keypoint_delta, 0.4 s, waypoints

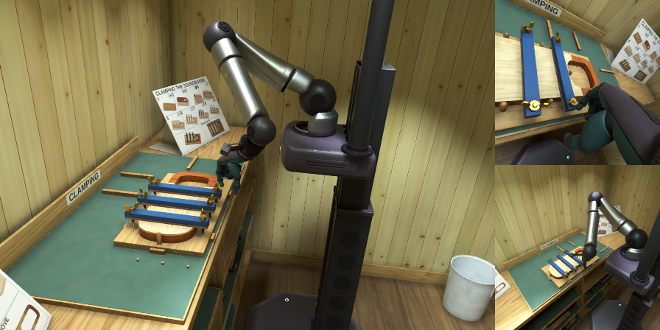R -33 533 1034, 0 100 0, -68 0 74, 29, tips 15 16 124, 15 78 125, 7 43 74, -10 41 66, -21 40 59. Base. Camera 647, 2 41 91, 100 -5 0

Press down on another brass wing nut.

R496508492504499497498500504t500500500i501501500m500501499r500500500l499500499 B500500500
